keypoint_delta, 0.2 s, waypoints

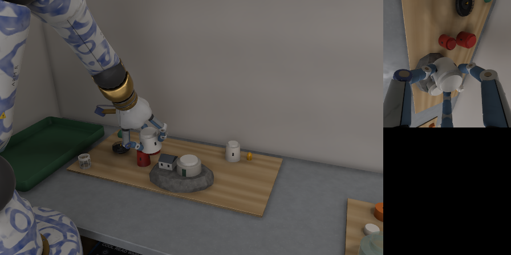R -126 445 857, 23 87 43, 63 -47 61, 50, tips 0 -33 146, 28 17 146, -29 16 146. Base. Camera 571, -1 44 90, 100 2 0

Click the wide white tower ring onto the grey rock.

R548488497507498493496519471t500520493i475485488m526485488 B500500500
